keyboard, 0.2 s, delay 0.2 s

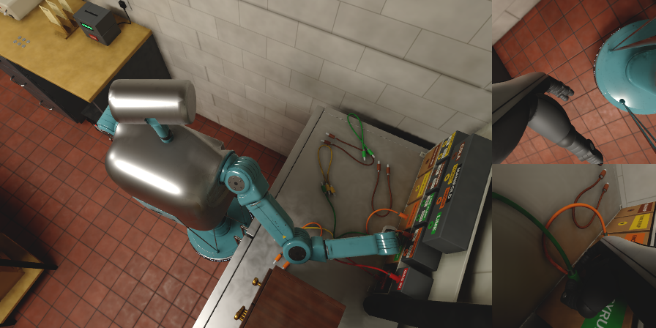R 490 1176 142, 29 86 -41, 45 26 86, 3, tips 18 34 106, 18 58 108, 7 46 62. L -447 1625 580, -28 66 -70, -13 -75 -65, 96, tips 15 12 123, 21 -106 124, 4 -106 125. Base. Camera 2282, -4 92 39, 100 5 0

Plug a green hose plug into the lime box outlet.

R> d5 s3 x3 index -1 -1 0
